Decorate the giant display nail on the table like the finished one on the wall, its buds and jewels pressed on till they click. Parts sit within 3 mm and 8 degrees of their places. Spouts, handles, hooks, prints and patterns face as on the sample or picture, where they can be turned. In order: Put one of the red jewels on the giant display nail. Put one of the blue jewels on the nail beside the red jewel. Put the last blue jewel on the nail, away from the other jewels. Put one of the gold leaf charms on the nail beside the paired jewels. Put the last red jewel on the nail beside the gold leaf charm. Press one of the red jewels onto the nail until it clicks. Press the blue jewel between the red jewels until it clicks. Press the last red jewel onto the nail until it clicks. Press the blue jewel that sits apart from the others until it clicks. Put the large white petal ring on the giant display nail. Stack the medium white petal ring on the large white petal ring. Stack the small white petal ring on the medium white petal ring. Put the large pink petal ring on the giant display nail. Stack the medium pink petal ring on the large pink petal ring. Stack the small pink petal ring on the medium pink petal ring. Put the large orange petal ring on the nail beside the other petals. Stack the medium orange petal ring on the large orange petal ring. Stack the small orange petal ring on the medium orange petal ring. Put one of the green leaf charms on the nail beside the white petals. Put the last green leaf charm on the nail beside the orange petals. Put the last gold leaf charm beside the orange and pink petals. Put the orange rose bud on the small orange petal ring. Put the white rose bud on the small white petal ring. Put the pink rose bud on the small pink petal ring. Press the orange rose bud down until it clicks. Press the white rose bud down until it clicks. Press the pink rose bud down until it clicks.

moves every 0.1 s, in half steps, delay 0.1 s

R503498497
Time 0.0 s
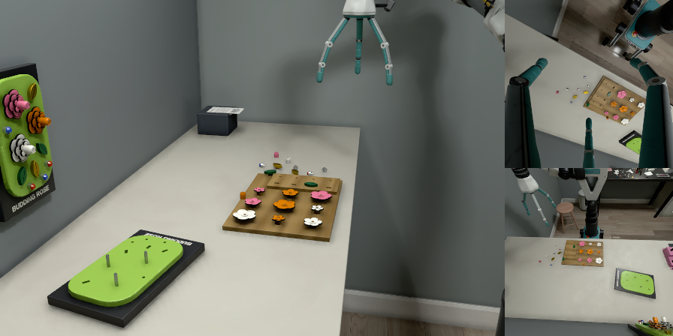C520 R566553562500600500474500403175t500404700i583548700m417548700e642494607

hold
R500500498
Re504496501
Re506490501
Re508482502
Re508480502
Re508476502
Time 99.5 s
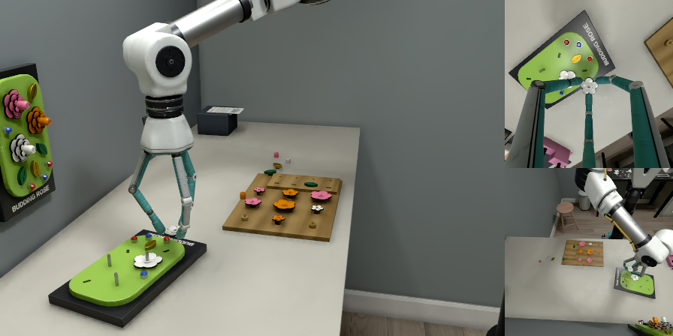C520 R462597440501600500600499500031t500478699i519511699m480511699e527494488

R458520475500506502500
R480514488
hold
hold
hold
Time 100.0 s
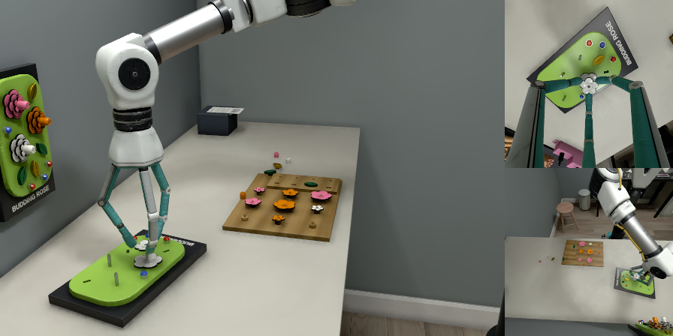C520 R454600436500600500600500497031t500478699i519511699m480511699e525497482

Ri494498499m507498499
hold
R502498498501500504500
R505498497504500509500
R507498497503498513500
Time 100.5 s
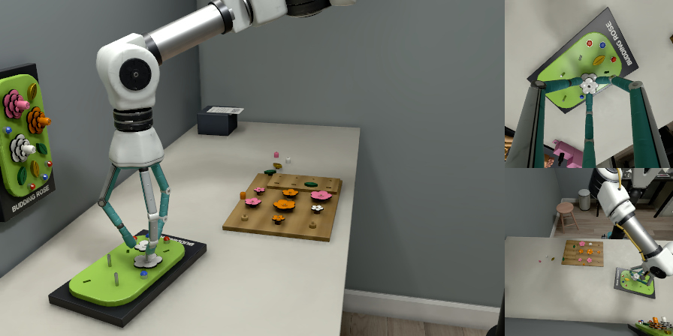C520 R454600436500600500600500497032t500479699i519511699m480512699e525497482

R507498495503498513500e503482513
R507498497504498511500
R505502495
R503506495
R504508493
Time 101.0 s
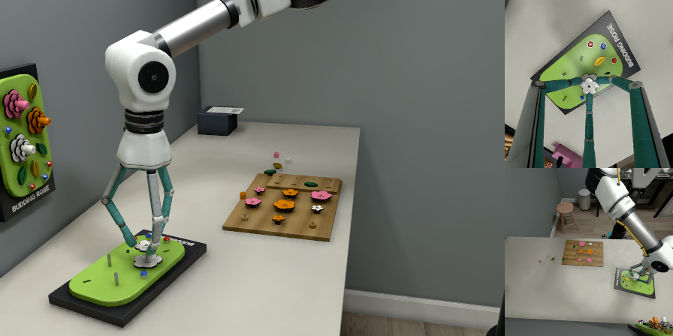C520 R455601436492600502600508498032t500479699i519511700m480512699e526493484

R501508494
R501508494
R501510496
R502516498
R502516498t500501500i497499499m503498499
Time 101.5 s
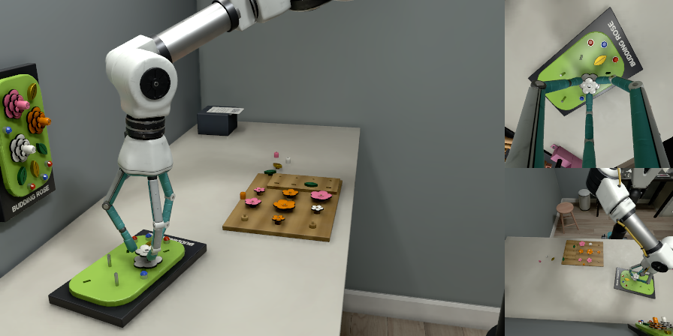C520 R455603435492600502600508498032t500479699i519511700m480512699e525494484

Rt500501500i500500501m500500501
Rt500499500i501501500m499501500
Rt500498500i501501500m499501500
Rt500497499i502501499m498501499
Rt500497500i502501500m497502500
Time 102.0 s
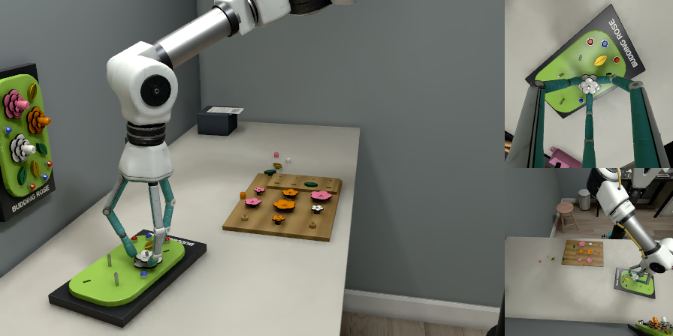C520 R455605435492600502600508498035t500477699i521512700m479513700e525496483

Rt500497500i503502500m498501500
Ri502501500
hold
hold
R502480498t500499501
R506462501
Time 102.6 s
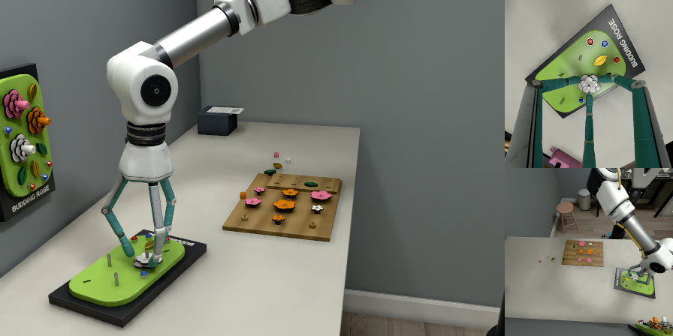C520 R455605435492600502600508498042t500473699i524514700m477514700e525496483

R525442516
R552436534500498498500t500503500i497499500m502498500
R582446556498496498500t500504499i497498499m503497499
R601464573499494496500t500506498i494497498m506496498
R611482581499494496500t500501500i500499500m500499500
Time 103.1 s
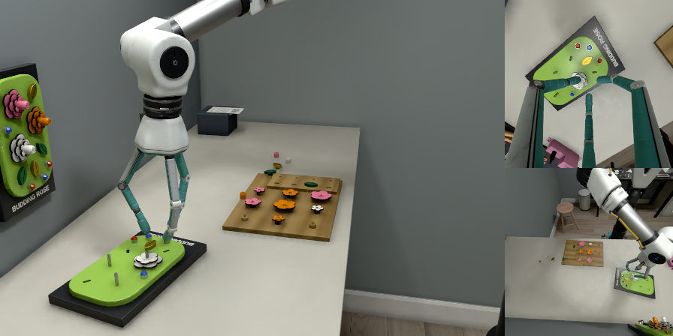C520 R465594443492600502600508499034t500477699i520512699m480512699e533487496

R615494582499494494500t500503499i496498499m504498499
R615500582499494494500t500500501i501500501m499500501
R618504580501494494500t500502500i497499500m503499500
R615502582501494496500t500502500i497498500m503498500
R616502580501494496500t500499501i501500501m499501501e604488579
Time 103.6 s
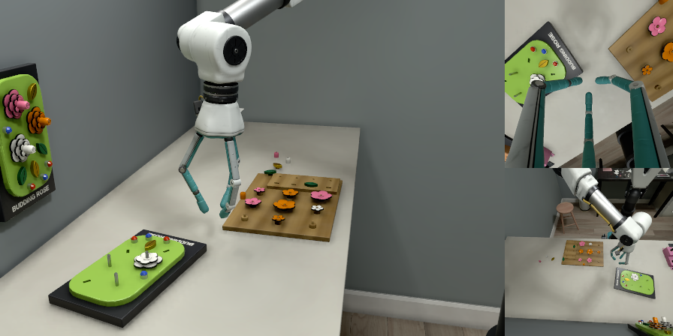C520 R487594458494600501600506503029t500479699i518511699m482510699e547485512

R615502582499494496500t500498501i502501501e607488572
R616504580499494494500e612494567
R615504582499494494500e620498562
R616504580499494494500
R615508582501492496500
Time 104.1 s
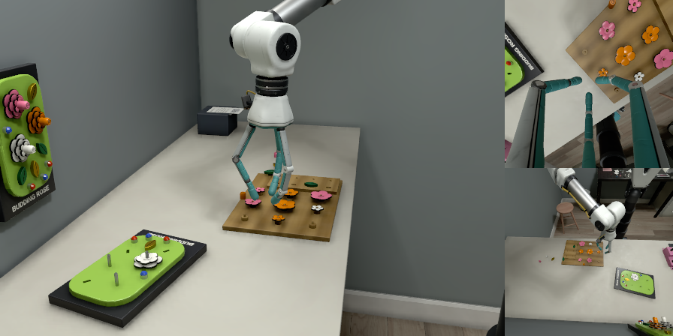C520 R510595475497600501600503507032t500477700i519511700m481511700e569483527

R612508579501494496500
R603514571501494496500
R589518560499496496500
R566524543
R543526528500498498500e556520508
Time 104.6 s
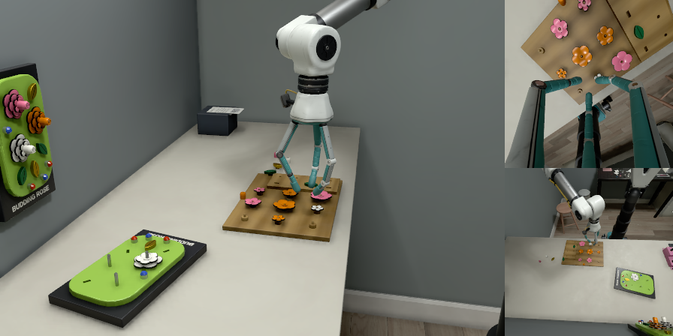C520 R531598490499600500599501512032t500477700i519511700m481511700e595485535

R522518513
hold
hold
hold
R500510498500498500500
R500524498
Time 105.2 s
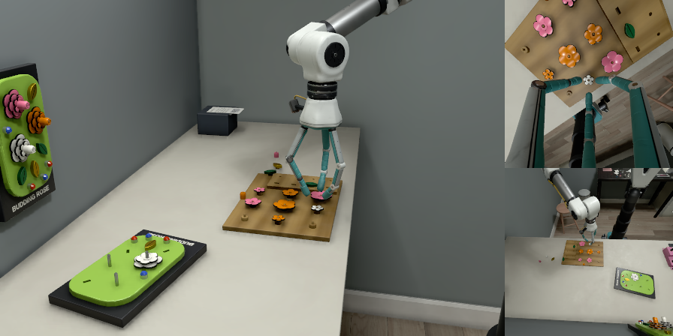C520 R535601493500600500599500512032t500477700i519511700m481511700e601487536

R500536498
R500538498
R501534496
R501528496
R502518498
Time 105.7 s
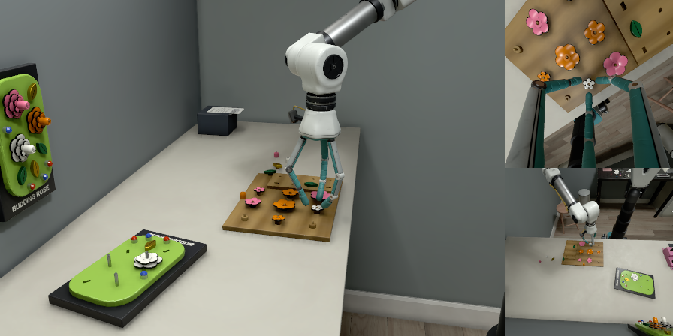C520 R535608493500600500599500513032t500477700i519511700m481511700e599489535

hold
hold
Rt500504500i497499500m503498500
R501498496t500506500i492496500m508495500
Rt500506500i495497500m505497500
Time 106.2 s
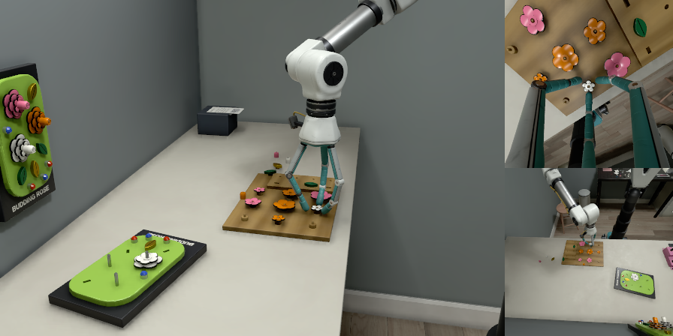C520 R535610493500600500599500513028t500480700i518510700m482510700e598490535

Rt500506500i495497500m505497500
Rt500505498i495497498m505497498
Ri494497497m507496497
hold
hold
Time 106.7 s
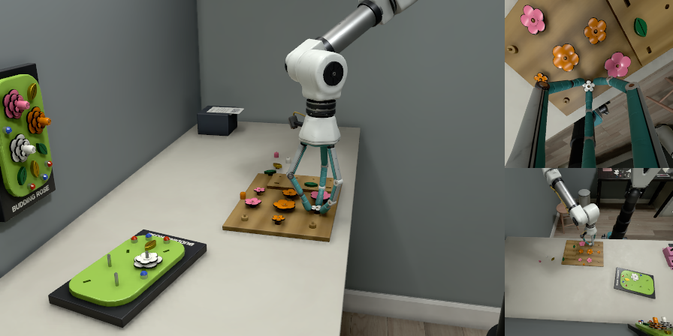C520 R535610493500600500599500513022t500483699i515508699m485509700e597490535

Rm506496498
hold
hold
R501480496
R493462492500498500500i494499499
R471444475500494500500
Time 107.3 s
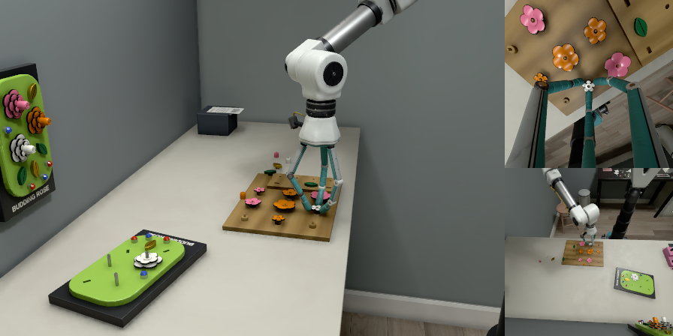C520 R535609493500600500599500513022t500483699i515508699m485509700e598489535

R442440457500490500500
R416450435500486498500e408484482
R398462423500484498500e380484470
R391476417500484500500
R389484415500484500500
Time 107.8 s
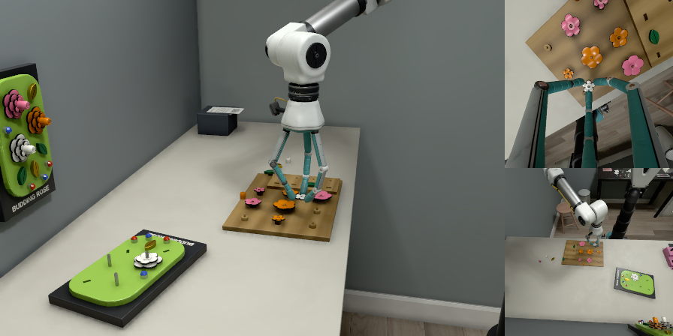C520 R521600483501600500598500521022t500483699i514509699m484509700e580486531

R387488415500482502500
R388490413500482502500
R387490415500482502500
R387490415500482502500
R387490415500482502500
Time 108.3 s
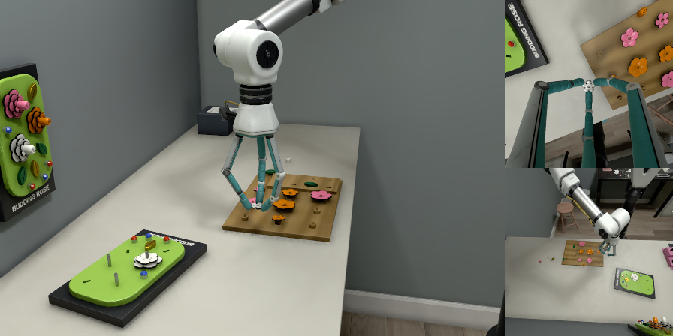C520 R500598468501600500595500532022t500483699i514509699m484509700e560487522

R387492415502482502500e403510418
R387492415502482500500i494497498m507497497e407510410
R387490415502482502500e412512405
R387492415500482502500e421520403
R391498415500484502500e424524396
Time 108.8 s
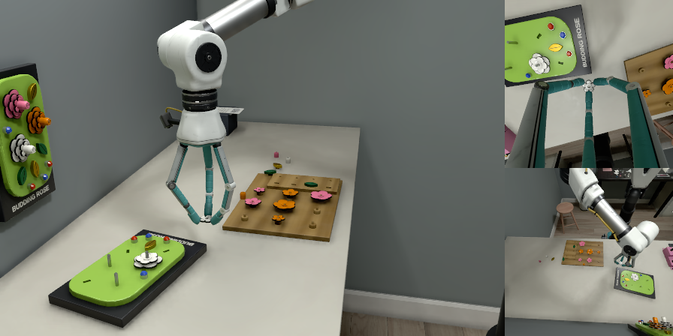C520 R476597452501600500590499544022t500483699i514509699m485509699e539490504

R400504423500484502500
R412510432500486502500
R437516450
R462520467500494502500
R481514484
